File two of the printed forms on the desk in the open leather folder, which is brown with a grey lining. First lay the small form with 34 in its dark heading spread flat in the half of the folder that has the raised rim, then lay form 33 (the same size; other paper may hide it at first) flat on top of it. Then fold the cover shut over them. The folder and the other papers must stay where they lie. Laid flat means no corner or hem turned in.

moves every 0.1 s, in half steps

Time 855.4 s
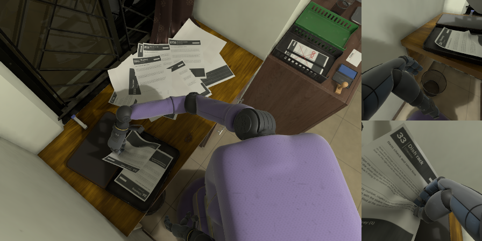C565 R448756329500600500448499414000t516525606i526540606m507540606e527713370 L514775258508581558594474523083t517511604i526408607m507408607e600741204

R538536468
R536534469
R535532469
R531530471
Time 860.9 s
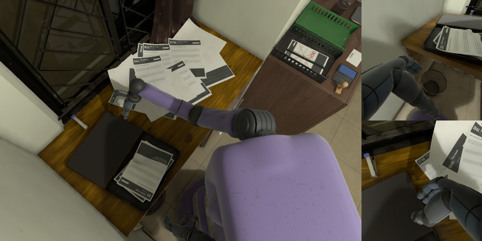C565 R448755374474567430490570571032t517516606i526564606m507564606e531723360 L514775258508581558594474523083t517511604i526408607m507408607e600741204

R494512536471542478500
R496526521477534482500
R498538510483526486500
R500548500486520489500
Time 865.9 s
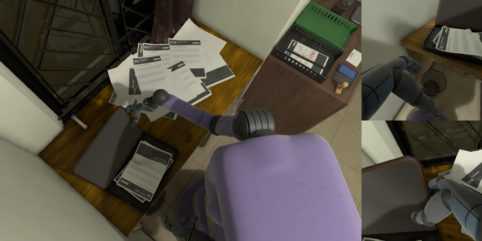C565 R457746360463563432431531566032t517516606i526564607m507564607e557736354 L514775258508581558594474523083t517511604i526408607m507408607e600741204

R534470483521476523500
R536468482521476522500
R539468478519474522500
R540472478519474522500
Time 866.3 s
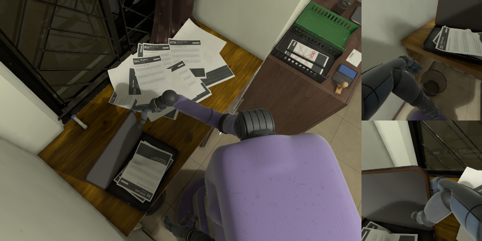C565 R464739356464567435416508554032t517516606i526564607m507564607e567736357 L514775258508581558594474523083t517511604i526408607m507408607e600741204

R544476476521474522500
R546478475521474522500
R547482473518474521500i500501500m500501500
R551488471516474521500
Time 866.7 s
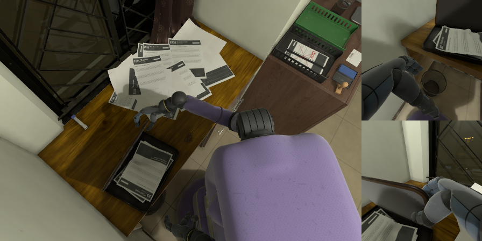C565 R474736351466571438408488536032t517516606i526564607m507564607e578734359 L514775258508581558594474523083t517511604i526408607m507408607e600741204

R553494472514472522500
R553498472512472523500
R550508474513472525500
R548520474515472524500
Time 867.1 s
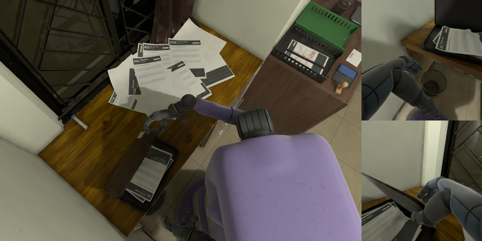C565 R485737345466572439406468514033t517516606i526564607m507564607e591731359 L514775258508581558594474523083t517511604i526408607m507408607e600741204

R544528476514472522500
R542532477514472522500
R539536480514472522500
R538538481514472522500
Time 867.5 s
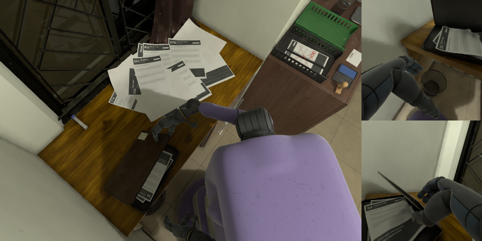C565 R494745340467573440412453491033t517516606i526564607m507564607e598729357 L514775258508581558594474523083t517511604i526408607m507408607e600741204

R534540483515472524500
R531544482517472523500
R528546485516470521500
R525546487514470522500
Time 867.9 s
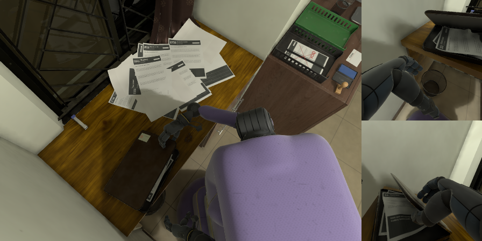C565 R500755337468574441426442468033t517516606i526564607m507564607e599730354 L514775258508581558594474523083t517511604i526408607m507408607e600741204

R519544489514472522500t500501500
R516540491514472522500
R513536494514472522500
R509534496512470523500
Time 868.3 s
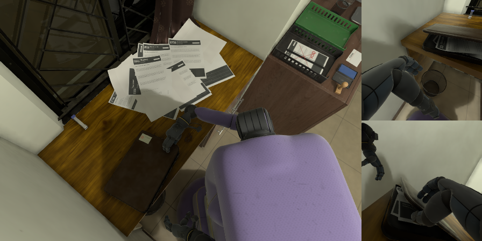C565 R503764336468574441443435450033t517516606i526564607m507564607e595732353 L514775258508581558594474523083t517511604i526408607m507408607e600741204

R507526497512470523500
R505516498512474521500
R504506498
R501500497503496503500t500502500
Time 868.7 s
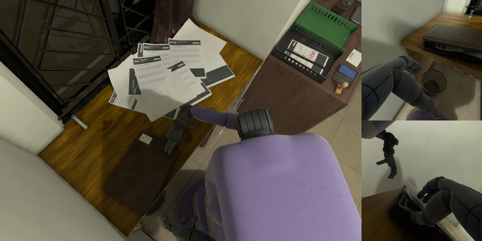C565 R504768335468574441462433437033t517516606i526564607m507564607e589733355 L514775258508581558594474523083t517511604i526408607m507408607e600741204

Rt500502499
hold
hold
R503498503
R505500506504500498500
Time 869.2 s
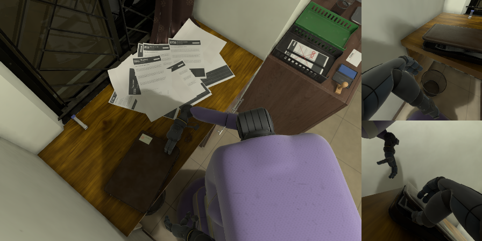C565 R504768336468574441462433436032t517517605i526564607m507564607e589733356 L514775258508581558594474523083t517511604i526408607m507408607e600741204

R509502509505500498500t500501500
R509502509507498497500
R509502509509498496500t500500501
R506502508509498496500
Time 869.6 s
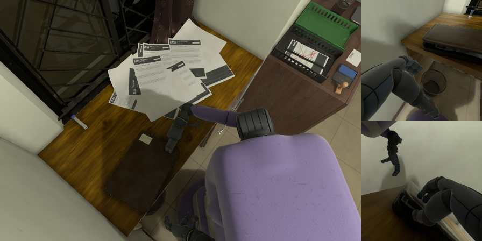C565 R505769338471578445461438432028t517521605i526564607m507564607e590732358 L514775258508581558594474523083t517511604i526408607m507408607e600741204

R505504506509500496500t499496501
R507504506509500496500t499494501
R508502508509498496500t499493501
R506502508507498497500t499491501i500499500m500499500
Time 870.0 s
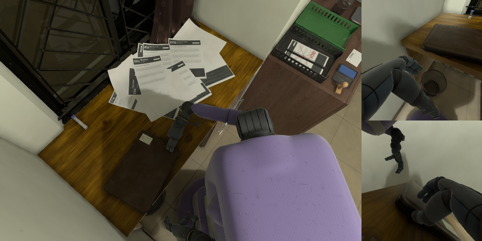C565 R506770340474583450460444428032t517517606i526565607m507565607e591731360 L514775258508581558594474523083t517511604i526408607m507408607e600741204

R506498508505498498500t500496500
R509496509505500498500t501500500
R511478515506500499500t500502500
R513452518t500502500
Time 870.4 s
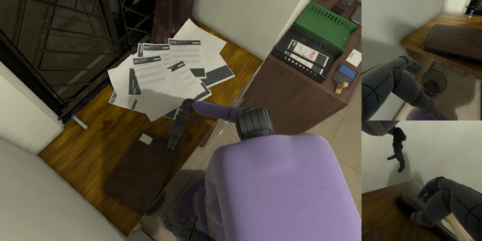C565 R508768343475585454459447425033t517516606i526564607m507564607e592729362 L514775258508581558594474523083t517511604i526408607m507408607e600741204

R512430517
R507418510
R504410505
R503404501
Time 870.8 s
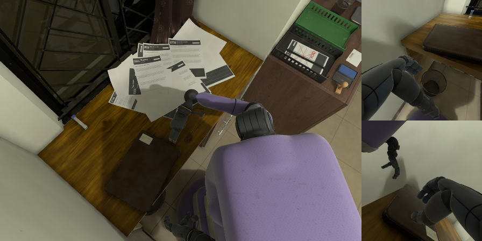C565 R509750345475585454459447425032t517516606i526564607m507564607e596725367 L514775258508581558594474523083t517511604i526408607m507408607e600741204

R504426498
R504466498
hold
hold
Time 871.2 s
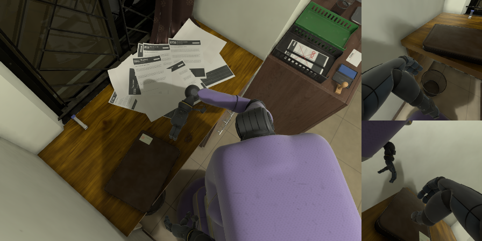C565 R509743345475585454459447425032t517516606i526564607m507564607e597723369 L514775258508581558594474523083t517511604i526408607m507408607e600741204

hold
hold
hold
hold
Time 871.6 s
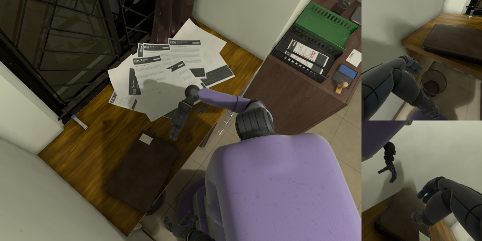C565 R509743345475585454459447426032t517516606i526564607m507564607e597723369 L514775258508581558594474523083t517511604i526408607m507408607e600741204

hold
hold
hold
hold
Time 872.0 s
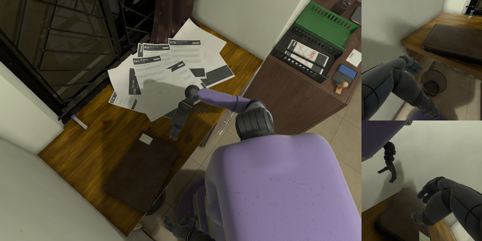C565 R509743345475585454459447426032t517516606i526564607m507564607e597723369 L514775258508581558594474523083t517511604i526408607m507408607e600741204

done
